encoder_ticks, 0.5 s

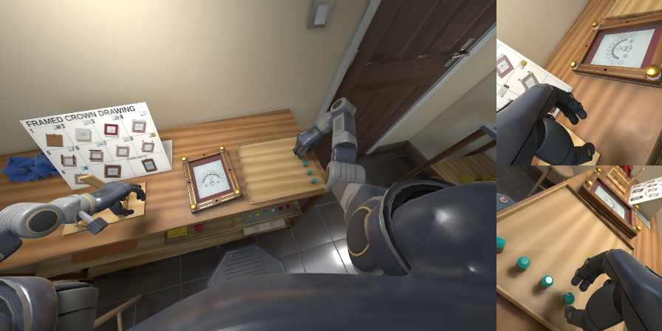R joints 35 51 -9 38 38 -109 -120, 499 -374 845, 0 0 -100, -10 99 0, 29, tips 15 25 125, 24 69 125, 6 69 125, -10 40 66, -21 39 60. L joints 94 94 -119 116 91 -26 -15, 371 311 931, 0 -1 -100, -86 50 0, 34, tips 15 -22 124, 24 -71 126, 6 -71 125, -10 -40 66, -21 -39 60. Torso joints 622. Base. Head -13 57. Camera 101 -15 1470, 52 -12 -84, -22 -97 0
2444,2634,1949,2476,2482,805,680,29,15,25,125,24,69,125,6,69,125,-10,40,66,-21,39,60,3122,3116,699,3371,3078,1753,1882,34,15,-22,124,24,-71,126,6,-71,125,-10,-40,66,-21,-39,60,622,0,0,2048,1900,2700

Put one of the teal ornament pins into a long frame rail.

2441,2634,1945,2441,2478,831,658,29,15,26,125,23,69,126,6,67,125,-10,40,67,-20,39,59,3123,3116,699,3371,3078,1753,1882,35,15,-22,124,24,-71,126,6,-71,125,-10,-40,66,-21,-39,60,622,0,0,2048,1901,2699
